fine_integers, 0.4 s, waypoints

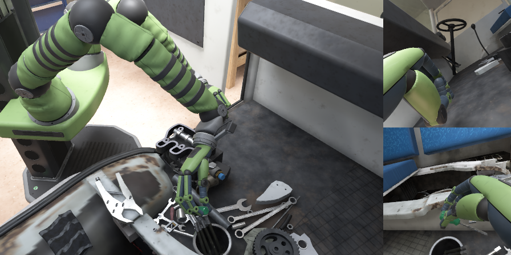R 631 -591 207, 32 -67 -67, -79 -58 21, 14, tips 14 41 145, 23 70 144, 5 70 143. L 696 -82 65, 57 -51 -64, -45 46 -77, 0, tips 22 -47 91, 15 -41 144, 6 -33 81. Camera 612 -1008 868, -4 73 -69, 100 6 1
63073,-59064,20719,22511,-10120,8407,1434,1426,4063,14475,2306,6950,14424,473,7043,14265,69640,-8178,6496,-9939,23567,-10763,0,2195,-4749,9150,1546,-4136,14354,645,-3313,8118

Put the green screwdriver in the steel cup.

68190,-62151,22096,19044,-11488,10725,42,1505,5518,14213,2215,6029,14189,530,6080,13892,69640,-8173,6500,-9939,23564,-10774,0,2186,-4729,9145,1536,-4183,14366,639,-3310,8103
